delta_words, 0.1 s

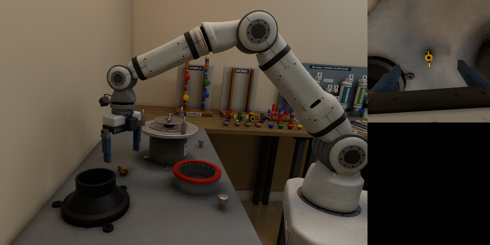R -168 278 678, 0 100 -1, 51 0 86, 110. Camera 1175, 2 25 97, 100 -6 0

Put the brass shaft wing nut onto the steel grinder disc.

R right 1 down 21 tipaway 0 open 1
